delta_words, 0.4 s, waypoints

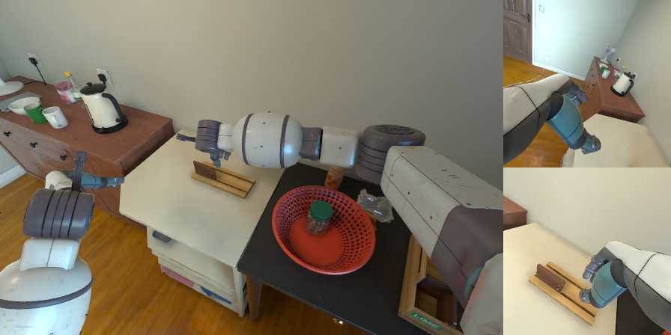R -122 598 666, -9 99 10, 30 -7 95, 26, tips 21 35 153, 30 81 154, 6 81 154. L -420 458 431, 10 63 77, 99 0 -13, 91, tips 21 -2 153, 30 -113 155, 5 -113 154. Base. Head -14 44. Camera 1529, 0 69 72, 100 0 0

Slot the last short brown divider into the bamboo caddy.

R left 75 down 14 away 56 tipaway 1 cw 8 close 1t500500500m500500500 L right 0 tipaway 0 close 1t500500500i500500500m500500500 B500500500
